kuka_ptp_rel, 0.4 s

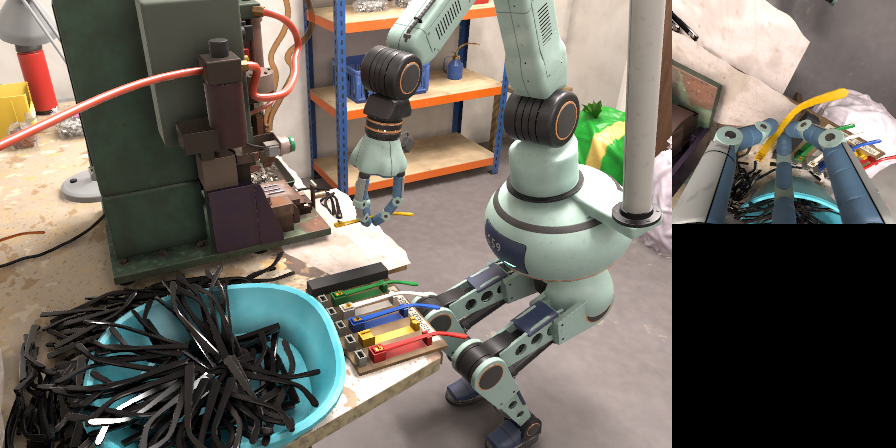R joints -18 3 110 -9 46 -67, 441 117 96, 14 0 -99, 1 100 0, 8, tips 0 -16 148, 9 5 146, -9 5 147. Torso joints 50. Base. Camera 847 926 593, -34 -80 -49, -92 40 -3

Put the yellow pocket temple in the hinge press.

PTP_REL {A1 14.16, A2 -3.33, A3 2.97, A4 7.02, A5 -0.97, A6 -18.05}
GRIP(4.4)
